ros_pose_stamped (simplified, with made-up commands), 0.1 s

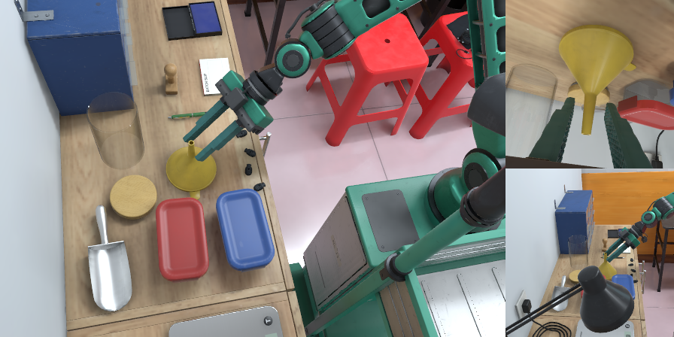R 443 552 100, -29 73 -61, -93 -37 0, 40. Camera -48 634 997, 42 -19 -89, -20 -97 12
pose: {position: {x: 0.4430, y: 0.5520, z: 0.0997}, orientation: {x: -0.743, y: 0.505, z: 0.364, w: 0.246}}
gripper: {position: 0.0402}

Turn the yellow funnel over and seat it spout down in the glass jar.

pose: {position: {x: 0.4395, y: 0.5610, z: 0.0919}, orientation: {x: -0.743, y: 0.506, z: 0.363, w: 0.247}}
